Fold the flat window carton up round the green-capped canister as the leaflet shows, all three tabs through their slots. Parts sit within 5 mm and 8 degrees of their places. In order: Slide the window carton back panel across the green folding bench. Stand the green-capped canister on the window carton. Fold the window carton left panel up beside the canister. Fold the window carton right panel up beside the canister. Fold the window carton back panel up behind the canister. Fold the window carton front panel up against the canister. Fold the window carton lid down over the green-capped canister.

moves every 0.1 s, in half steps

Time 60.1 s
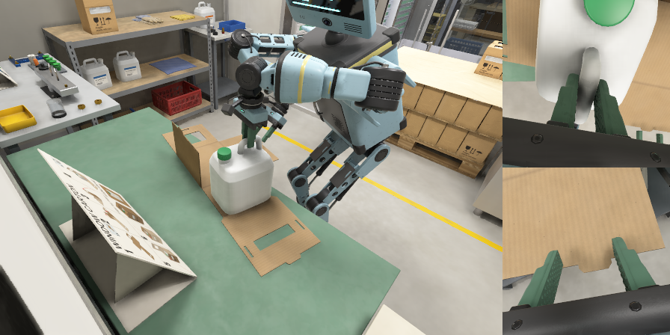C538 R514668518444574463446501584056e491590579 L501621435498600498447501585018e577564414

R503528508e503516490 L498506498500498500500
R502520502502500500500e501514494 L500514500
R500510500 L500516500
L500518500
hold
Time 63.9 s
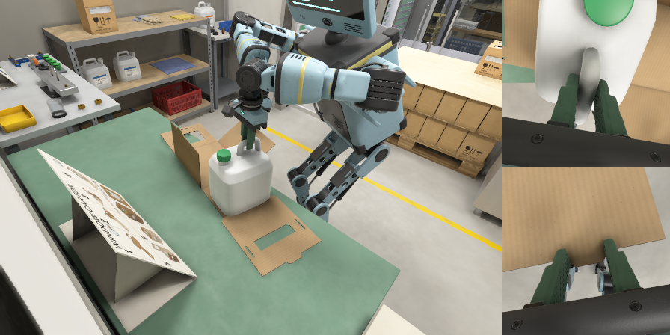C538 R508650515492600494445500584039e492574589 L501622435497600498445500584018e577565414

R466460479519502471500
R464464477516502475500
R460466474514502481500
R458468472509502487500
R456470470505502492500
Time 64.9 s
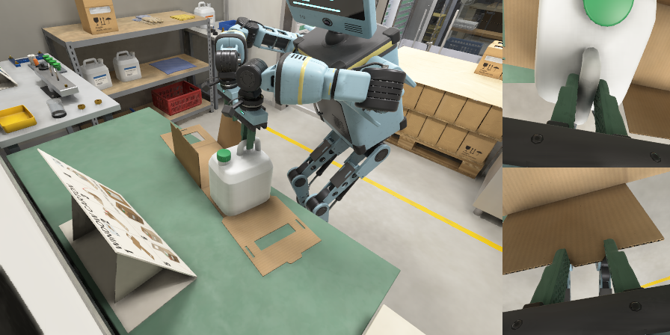C538 R486634500507600503445501584039e495576574 L501622435497600498445500584018e577565414

R433500458484500525500
R428508456483500529500
R428518456481500531500
R427528458481500533500
R429538460481500531500
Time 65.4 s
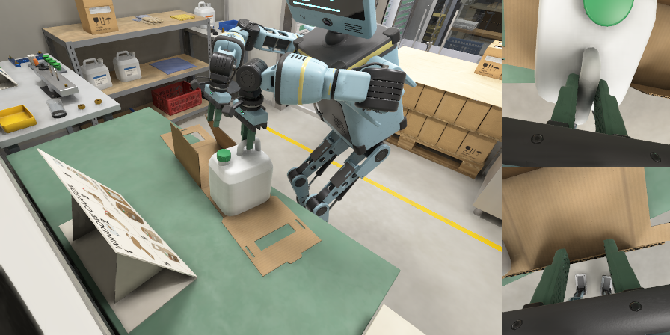C538 R468636488482597486445502584039e496577570 L501622435497600498445500584018e577565414

R431548462481500531500e499520490
R439558467483500531500
R444564471483500529500
R452570476484500527500
R460572480486500527500
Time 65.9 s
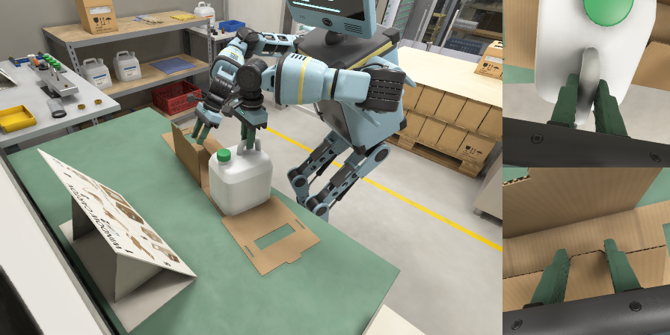C538 R454650478457585470446502584039e496584567 L501622435497600498446500584018e577565414

R469574485488500521500
R475574490491500515500
R482562494
R490544497500500504500
R494526499
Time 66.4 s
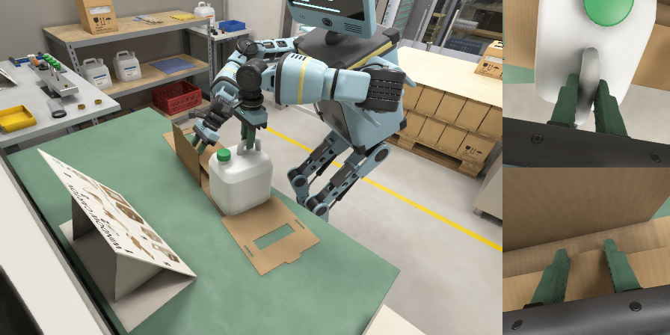C538 R449665476449579465446502584039e496594564 L501622435497600498447500585018e577565414

hold
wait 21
R498502504
R502486504
R505468508
R511452511
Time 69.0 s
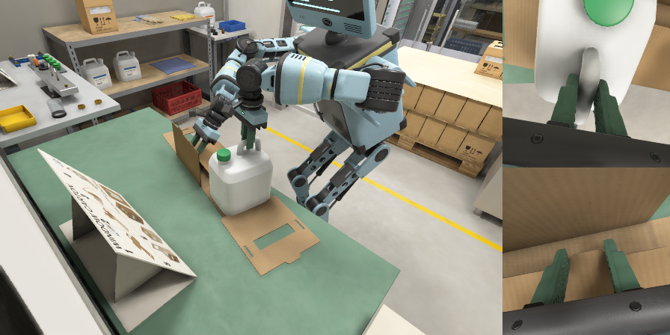C538 R450661476449578465446501584039e496592565 L501622435497600498446500584018e577565414

R517444515e496448524
R524438520
R530440523
R536444527
R540448529
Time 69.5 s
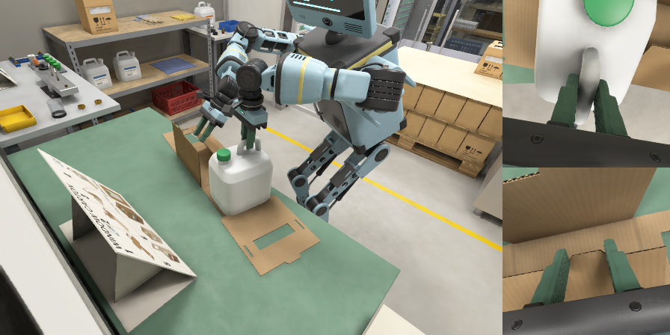C538 R457645481448578466446501584039e495579573 L501622435497600498447500585018e577565414

R545454532
R547460534e503454536
R551468536e505456535
R553474537e505462533
R553482537e503472530
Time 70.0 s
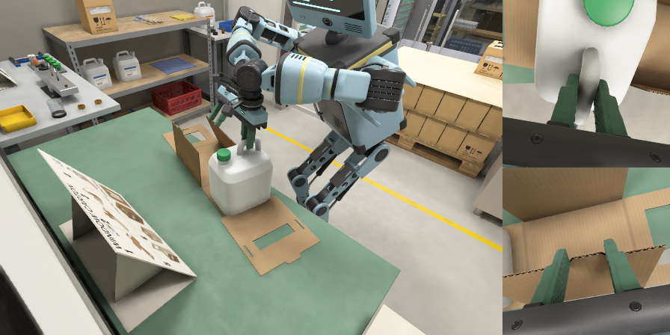C538 R471634491448578466446501584039e495567582 L501622435497600498447500584018e577565414

R551488535500500498500e504476526
R542494528
R529498519
R513500509
R504502502
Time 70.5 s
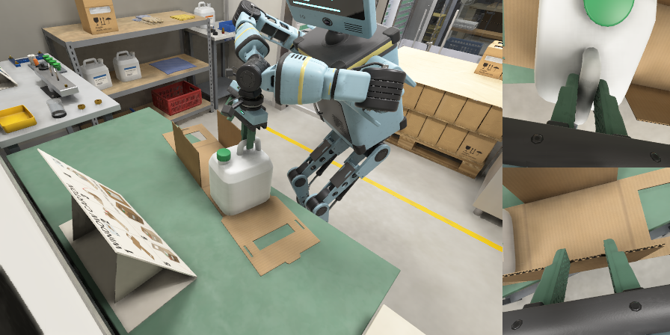C538 R481632497449578465446501584039e496564587 L501622435497600498446500584018e577564414

hold
hold
R500502500
hold
R500502500
R500502500
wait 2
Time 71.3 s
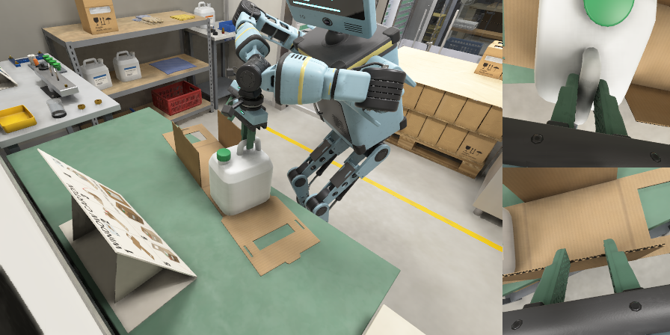C538 R482632497449578465446501584039e496564587 L501622435497600498446500584018e577564414

R498502500502500500519
hold
hold
hold
hold
hold
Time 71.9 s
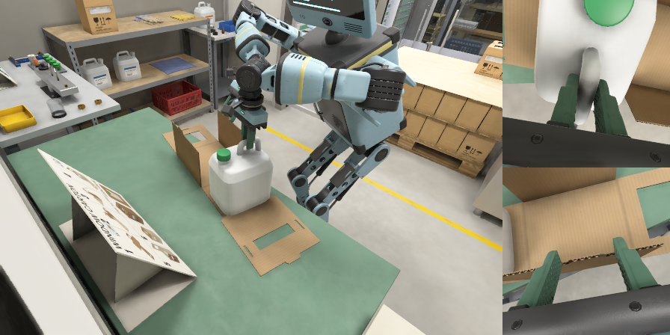C538 R481632498448579466446501584058e496563587 L501622435497600498446500584018e577565414

R500500498500500500512
R509486507498498500500
R520476522496492502513
R528494545487478509500
R535522561479464516507e485524603
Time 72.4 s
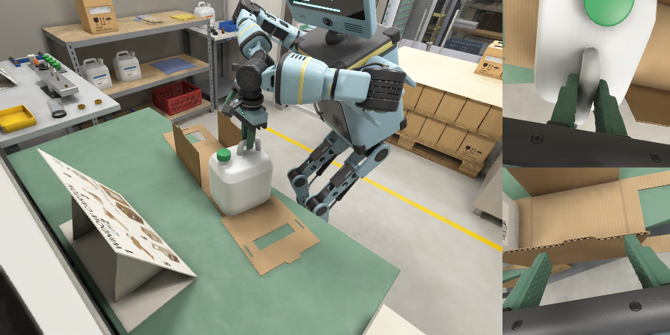C538 R486631505449573455436503577087e495562596 L501623435497600498446500584018e577564414

R536544567476456518500
R531554563477456516503
R518558546479464512500e488608611
R507560531483472511500e498620590 Le498506498
R502560520487476509500e509632583
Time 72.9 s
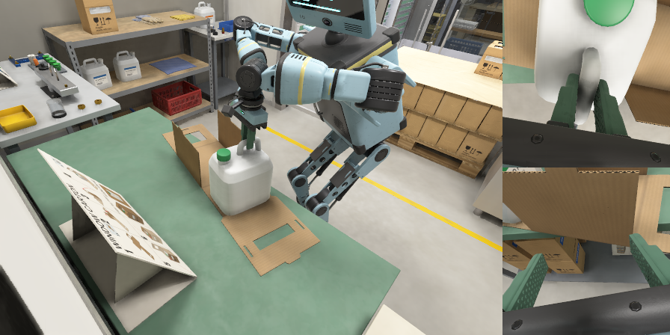C538 R492645518460555427414505551091e492586625 L501623435497600498446500584018e577565414

R497550514489482507500e522636572
R493542509492488505500e533632559
R493538507494490505500e538612547
R493540507494490505500e541592538
R493542507494490505500e541580534
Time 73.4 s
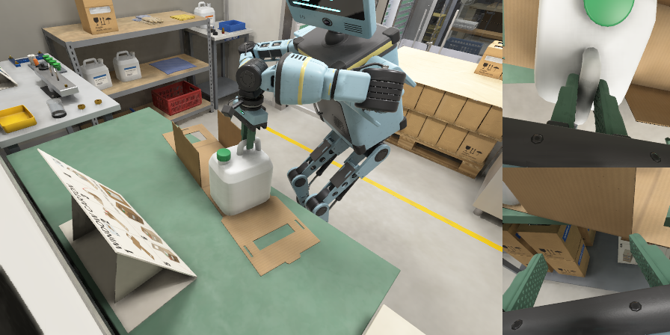C538 R490656521467548419408504540091e500617640 L501623435497600498446500584018e577565414

R491554509492486505500e549580534
R491568511489482507500e553572533
R488574505489482507500e541558516
R487572487489484507500e525552492
R487560469492488505500e511548471
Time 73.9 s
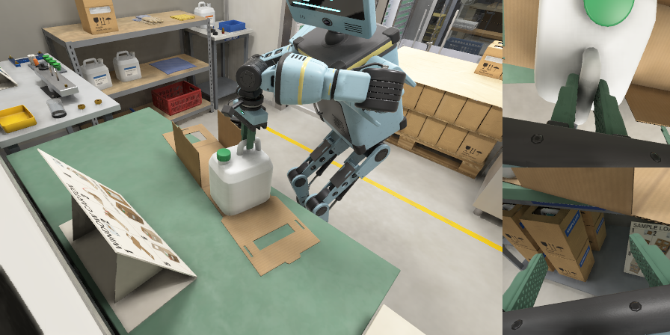C538 R487674521476538411403500526091e511635645 L501623435497600498446500584018e577565414

R486542457e499542460
R486530453500498500500e496538455
R488522453e496532455
R490518455e500528458
R489516459e501528460
